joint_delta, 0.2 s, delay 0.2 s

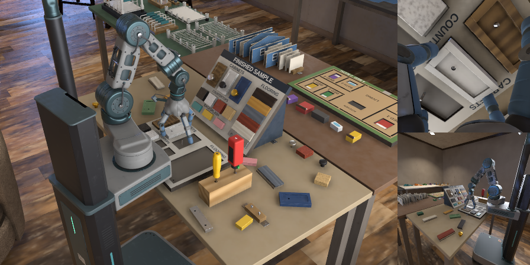R joints -73 86 15 136 -5 31 0, 374 123 40, -2 8 -100, 98 -18 -3, 106, tips 0 -63 157, 110 0 149, 0 62 157, -110 0 148. Torso joints 576. Base. Camera -657 -1077 1137, 57 59 -58, 71 -70 -1

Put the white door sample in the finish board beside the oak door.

R476482504503535474524485t500503500i501500500m500494500r500500500 B500500500
